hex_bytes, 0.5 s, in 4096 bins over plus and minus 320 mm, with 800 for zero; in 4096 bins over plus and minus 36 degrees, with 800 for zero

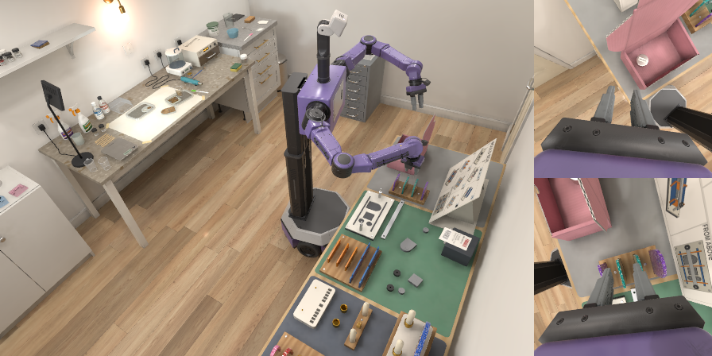R 575 1305 1310, 21 95 25, 77 0 -64, 36. L 718 1242 1748, 11 89 -44, -97 0 -25, 30. Base. Camera 1461, -8 70 71, 99 11 0

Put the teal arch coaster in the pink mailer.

78487094083D7FB76C9CD800800800800800800AE2800800800
